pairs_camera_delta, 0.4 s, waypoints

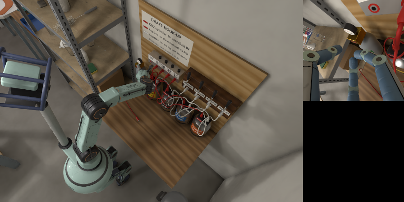R -75 -213 1351, -19 -50 85, 39 75 53, 20, tips 0 -34 147, 8 5 147, -8 5 147. Base. Camera 1444, 0 -49 -87

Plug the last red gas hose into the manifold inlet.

position x=-58 y=+9 z=+28 rotation rx=+4.2 ry=+4.1 rz=-27.8 grip=+1 thumb thumb_x=+0 thumb_y=+0 thumb_z=+0 index index_x=+1 index_y=+0 index_z=+0 middle middle_x=+0 middle_y=+0 middle_z=+0 | base forward=+0 left=+0 turn_left=+0.0
